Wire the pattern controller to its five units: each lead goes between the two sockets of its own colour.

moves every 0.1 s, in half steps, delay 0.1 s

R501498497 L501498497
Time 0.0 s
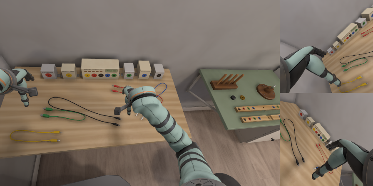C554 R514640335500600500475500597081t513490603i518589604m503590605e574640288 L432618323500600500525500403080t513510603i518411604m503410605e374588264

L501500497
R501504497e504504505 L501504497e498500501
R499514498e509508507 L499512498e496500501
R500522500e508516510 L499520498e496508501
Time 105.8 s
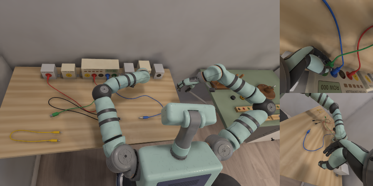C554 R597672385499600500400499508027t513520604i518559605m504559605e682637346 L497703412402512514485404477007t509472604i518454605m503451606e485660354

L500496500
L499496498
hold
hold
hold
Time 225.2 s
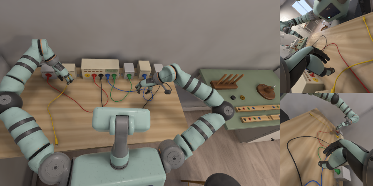C554 R538672373500600500400500507026t513520604i518559605m504559605e622636334 L431685383500600501409500541026t513480605i518442605m503441605e403648324

L501500461498552501500
L501502461498554501500
L502502463500554500500
L504500464500552500500
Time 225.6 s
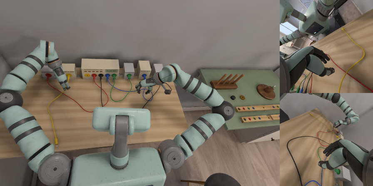C554 R538672373500600500400500507026t513520604i518559605m504559605e622636334 L431686375500600500433500574026t513480605i518442605m503441605e404645324

L502502465500552500500
L502502463500554500500
L502502463500554500500
L502502463500552500500
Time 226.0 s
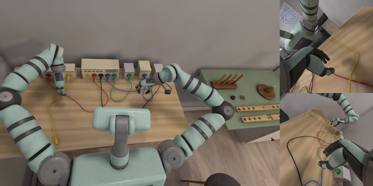C554 R538672373500600500400500507026t513520604i518559605m504559605e622636334 L431686368500600500469500595026t513480605i518442605m503441605e406639322

L502500463500552500500
L502500463500554500500
L502502463501552502500
L500502464501552502500
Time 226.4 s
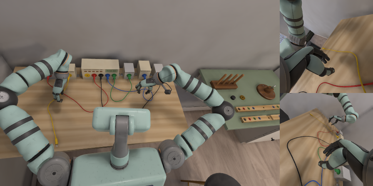C554 R538672373500600500400500507026t513520604i518559605m504559605e622636334 L432687360501600501510499600026t513480605i518442605m503441605e406634318

L500502464498552501500
L502502463498552501500
L502504463500552500500
L502504463500552500500
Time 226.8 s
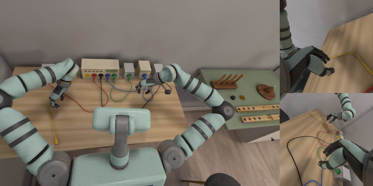C554 R538672373500600500400500507026t513520604i518559605m504559605e622636335 L432689353500600500549500587026t513480605i518442605m503441605e405630314

L501504461500552500500
L500504460500552500500
L500506460500550500500
L501506461500546500500
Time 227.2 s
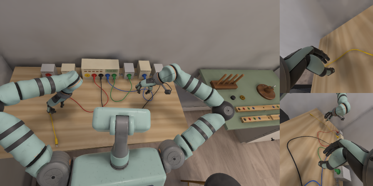C554 R538672373500600500400500507026t513520604i518559605m504559605e622636335 L432690344500600501580500561026t513480605i518442605m503441605e402627307

L500506466498530501500
L501506472497514499500
L500502483
L500498494500500500500
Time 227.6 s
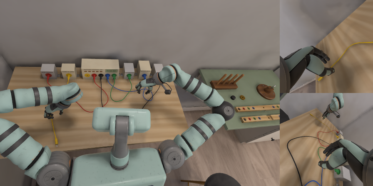C554 R538672373500600500400500507026t513520604i518559605m504559605e622636335 L432692337500600500592500539026t513480605i518442605m503441605e399627302

hold
hold
hold
hold
B496500500
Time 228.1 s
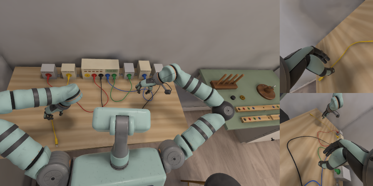C554 R538672373500600500400500507026t513520604i518559605m504559605e622636335 L432692336500600500592500539026t513480605i518442605m503441605e399627302

B483500500
B468499500
B457499500
B452499500
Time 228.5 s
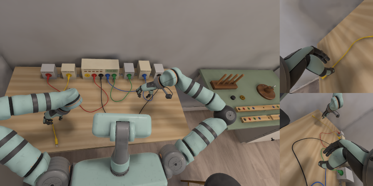C554 R539673364500600500400500507026t513520604i518559605m504559605e624636327 L434693328500600500592500539026t513480605i518442605m503441605e400627294

B456500500
L498502505 B469500501
B485500500
hold
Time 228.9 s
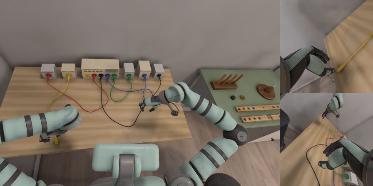C554 R543671345500600501400499507026t513520604i518559605m504559605e627636310 L437692309500600501592500539026t513480605i518442605m503441605e404627277

hold
hold
hold
hold
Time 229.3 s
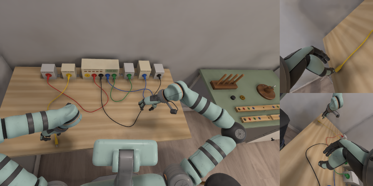C554 R542673348500600500400500507026t513520604i518559605m504559605e627636309 L437693311500600500592500539026t513480605i518442605m503441605e404628276

hold
hold
hold
hold
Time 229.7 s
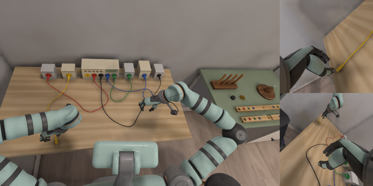C554 R542672347500600500400500507026t513520604i518559605m504559605e627636309 L437692311500600500592500539026t513480605i518442605m503441605e404628276

L499510496
L497526497500498500500
L495538498
L496546499
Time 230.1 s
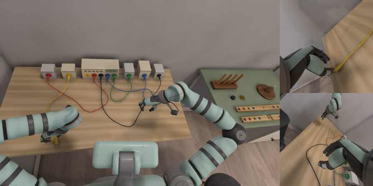C554 R542672347500600500400500507026t513520604i518559605m504559605e627636309 L436697310500600500592500540026t513480605i518442605m503441605e404629277

L497546499
L499540496500498500500
L499530496
L499522498
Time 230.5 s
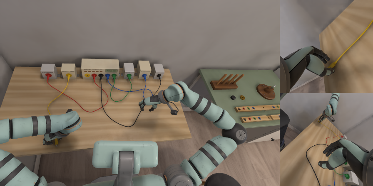C554 R542672347500600500400500507026t513520604i518559605m504559605e627636309 L436707310500600500591500541026t513480605i518442605m503441605e403634281

L500514500
L499506498
hold
hold
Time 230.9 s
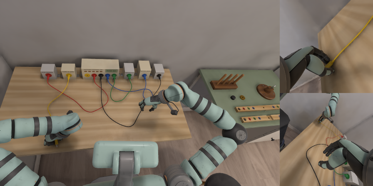C554 R543672347500600500400500507026t513520604i518559605m504559605e627636309 L436710310500600500591500541026t513480605i518442605m503441605e402636283

Lt499500500
hold
Lt499497500i499502500m500502500
L501500496t499495500i500505500m500505500
L500498494
Lt499494500i500505500m500505500
Lt500495500i500505500m500505500
